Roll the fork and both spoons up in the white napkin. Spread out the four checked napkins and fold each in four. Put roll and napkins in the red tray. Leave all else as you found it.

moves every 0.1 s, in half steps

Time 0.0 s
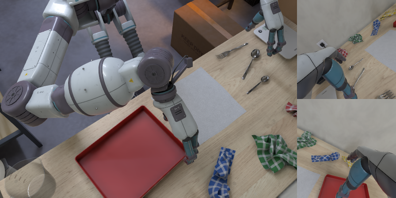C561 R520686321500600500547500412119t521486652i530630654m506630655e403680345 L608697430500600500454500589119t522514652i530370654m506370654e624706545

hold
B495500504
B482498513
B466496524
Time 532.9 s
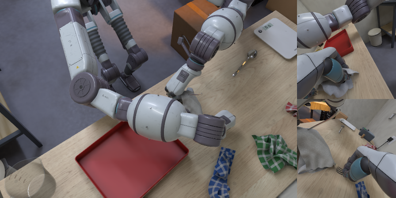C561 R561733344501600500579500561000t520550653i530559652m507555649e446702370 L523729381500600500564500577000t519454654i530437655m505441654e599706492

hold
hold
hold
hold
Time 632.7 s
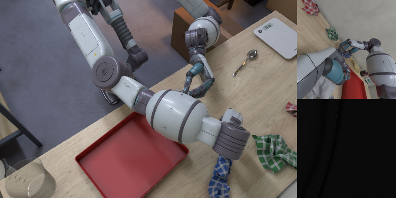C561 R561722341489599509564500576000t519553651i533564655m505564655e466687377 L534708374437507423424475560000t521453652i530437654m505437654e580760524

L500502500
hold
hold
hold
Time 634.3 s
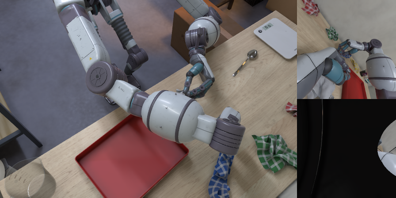C561 R561723343490599507566501575000t519553651i533564655m505564655e461690374 L534708374437507423424475560000t521453652i530437654m505437654e581760524

R492512521497508494500
R490512523497508494500e444528481
R490512523497508494500
R490510521497508494500
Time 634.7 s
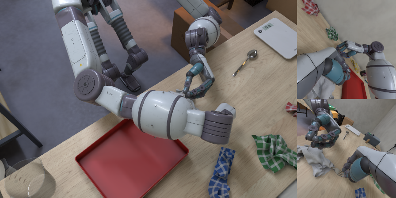C561 R559726348495600503571501570000t519553651i533564655m505564655e450697370 L534708374437507423424475560000t521453652i530437654m505437654e581760524

R492510517497506494500
R495508512498504496500
R497504506
hold
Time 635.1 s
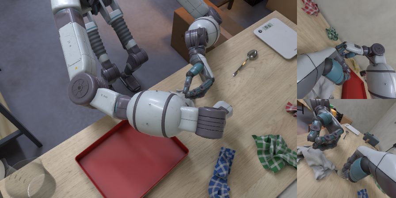C561 R558727350497600502573501568000t519553651i533564655m505564655e444700369 L534708374437507423424475560000t521453652i530437654m505437654e580760524

R502500500
hold
hold
hold
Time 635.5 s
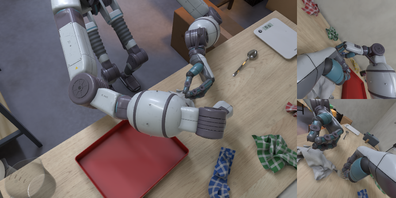C561 R558727350497600502573500568000t519553651i533564655m505564655e444700369 L534708374437507423424475560000t521453652i530437654m505437654e580760524

hold
Re504508502
Re513528509
Re521542516
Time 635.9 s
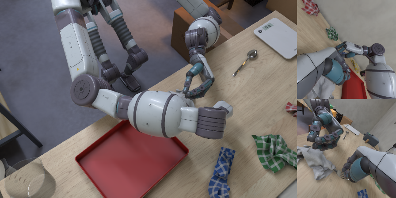C561 R558727350498600503573500568000t519553651i533564655m505564655e446703370 L534708374437507423424475560000t521453652i530437654m505437654e580760524

Re524544520
Re528540521
Re528540523
Re530540525
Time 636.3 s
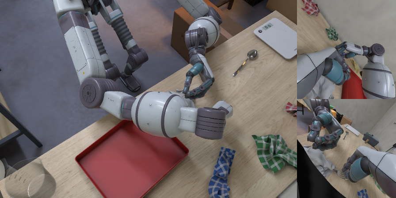C561 R558727350498600503573500568000t519553651i533564655m505564655e451712374 L534708374437507423424475560000t521453652i530437654m505437654e580760524

R500500498e530536525
Re522522518
hold
hold
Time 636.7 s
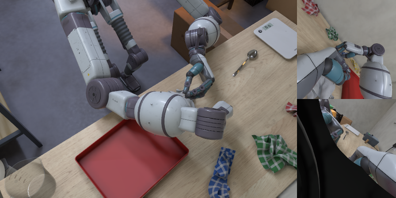C561 R558727350498600503573500568000t519553651i533564655m505564655e455717378 L534708374437507423424475560000t521453652i530437654m505437654e580760524

Lt503471488m502512493
hold
hold
hold
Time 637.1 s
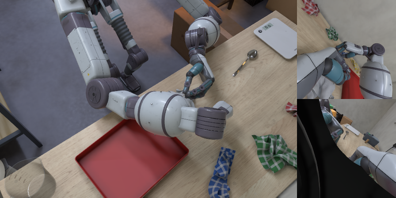C561 R558727350497600502573500568000t519553651i533564655m505564655e455717378 L534708374437507423424475560000t521453652i530438654m505437653e580760524

hold
hold
hold
hold
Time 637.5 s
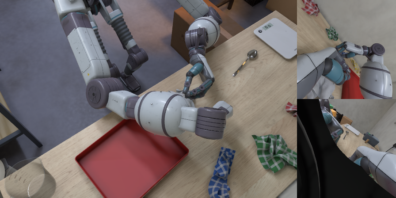C561 R558727350497600502573500568000t519553651i533564655m505564655e455717378 L534708374437507423424475560000t521453652i530438654m505437653e580760524

hold
hold
hold
hold
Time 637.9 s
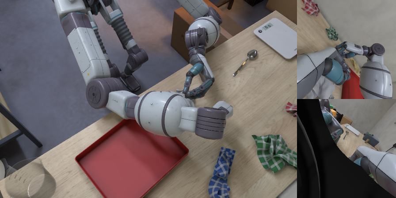C561 R558727350497600502573500568000t519553651i533564655m505564655e455717378 L534708374437507423424475560000t521453652i530438654m505437653e580760524

hold
hold
hold
hold
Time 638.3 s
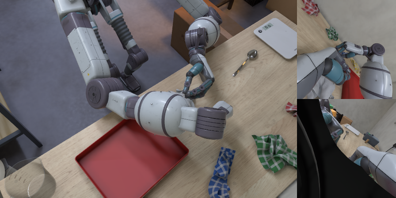C561 R558727350497600502573500568000t519553651i533564655m505564655e455717378 L534708374437507423424475560000t521453652i530438654m505437653e580760524

hold
hold
hold
hold
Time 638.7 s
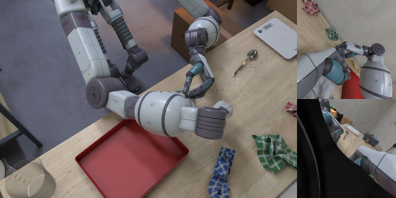C561 R558727350497600502573500568000t519553651i533564655m505564655e455717378 L534708374437507423424475560000t521453652i530438654m505437653e580760524

hold
hold
hold
hold
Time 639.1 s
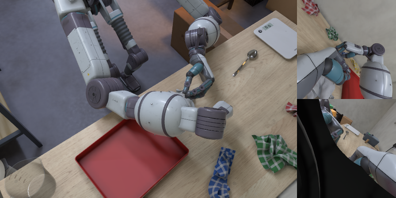C561 R558727350497600502573500568000t519553651i533564655m505564655e455717378 L534708374437507423424475560000t521453652i530438654m505437653e580760524

hold
hold
hold
hold
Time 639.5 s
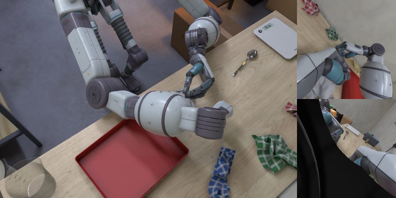C561 R558727350497600502573500568000t519553651i533564655m505564655e455717378 L534708374437507423424475560000t521453652i530438654m505437653e580760524

hold
hold
hold
hold
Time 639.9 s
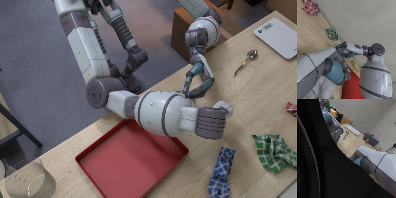C561 R558727350497600502573500568000t519553651i533564655m505564655e455717378 L534708374437507423424475560000t521453652i530438654m505437653e580760524

hold
hold
hold
hold
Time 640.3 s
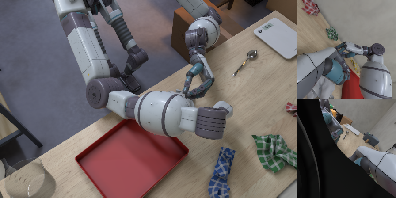C561 R558727350497600502573500568000t519553651i533564655m505564655e455717378 L534708374437507423424475560000t521453652i530438654m505437653e580760524

hold
hold
hold
hold
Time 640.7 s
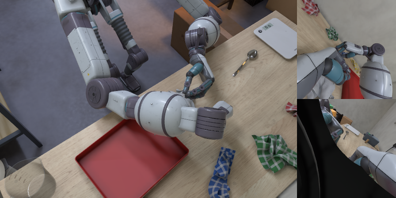C561 R558727350497600502573500568000t519553651i533564655m505564655e455717378 L534708374437507423424475560000t521453652i530438654m505437653e580760524

Re489490491
Re478476482
R500500500e472468477
Rt500502500e472466479
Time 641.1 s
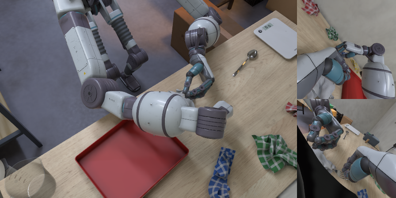C561 R558727350497600502573501568000t519553651i533564655m505564655e452712375 L534708374437507423424475560000t521453652i530438654m505437653e580760524

Re474468481
hold
hold
hold
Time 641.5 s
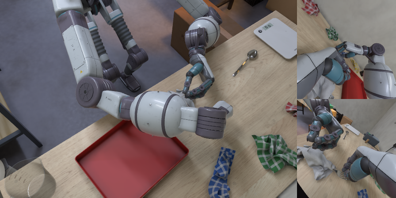C561 R558727350497600502573501568000t519553652i533564655m505564655e449708372 L534708374437507423424475560000t521453652i530438654m505437653e580760524

hold
hold
hold
R500504500
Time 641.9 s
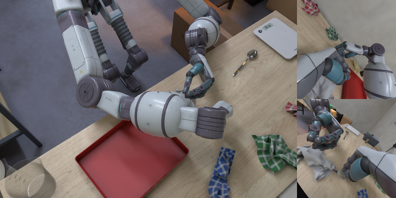C561 R558727350497600502573500568000t519553652i533564655m505564655e449708372 L534708374437507423424475560000t521453652i530438654m505437653e580760524

R500506500
R500510498t501502499
R500510498
R500512500
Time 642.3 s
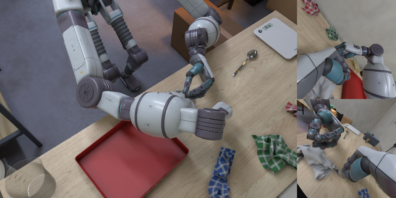C561 R558729350497600502573500568000t519553651i533564655m505564655e448709372 L534708374437507423424475560000t521453652i530438654m505437653e580760524

R500512500
R500512500
R500512500
R502512500
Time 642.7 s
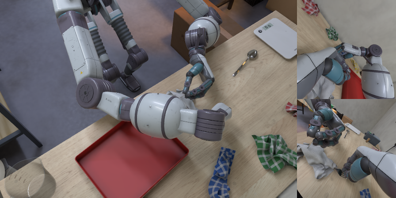C561 R558731351497600502573500568000t519553651i533564655m505563654e448710373 L534708374437507423424475560000t521453652i530438654m505437653e580760524

R500512498
R500512498
R500500498
hold
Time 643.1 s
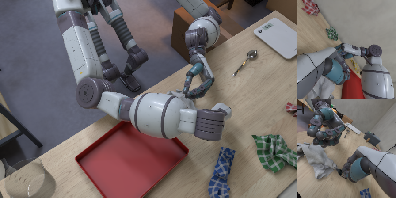C561 R558731350498600502573500568000t519553651i533564655m505563654e448711373 L534708374437507423424475560000t521453652i530438654m505437653e580760524

hold
hold
hold
hold
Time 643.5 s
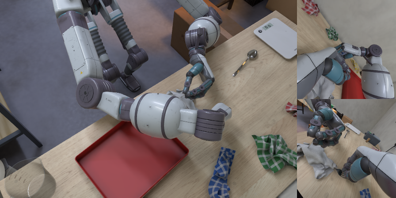C561 R558731350497600502573500568000t519553651i533564655m505563654e448710373 L534708374437507423424475560000t521453652i530438654m505437653e581760524

hold
R500506500
R500512500
R500516498
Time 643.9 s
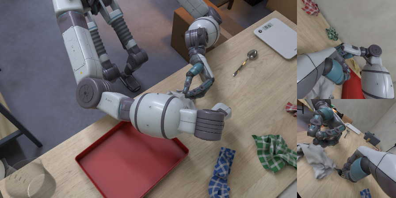C561 R558731351498600502573500568000t520553651i533564655m505562653e448711373 L534708374437507423424475560000t521453652i530437654m505437653e580760524

R500520498
R500526498t501502499
R500530496m499502502
R500534496t501502499m499503503
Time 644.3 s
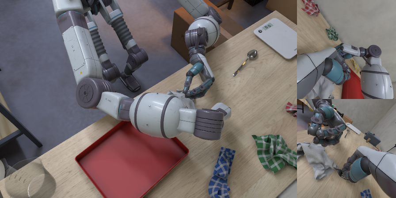C561 R558732351499600501573500569000t520552651i533563655m506559651e448712373 L534708374437507423424475560000t521453652i530437654m505437653e580760524

R499536494
R499538494t501508498i499495498m500503503
R499542494t503520493i498487495m500499501
Rt505531487i497480491m501495499
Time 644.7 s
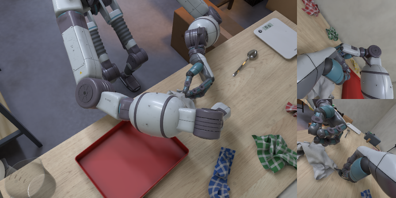C561 R558732351499600501573500569000t520554651i533561654m506559651e447712373 L534708374437507423424475560000t521453652i530437654m505437653e580760524

R499544492t505531486i497481490m501495498
R501544492i498480490
R501544492
Rt507530487 Lt505472488i499522489
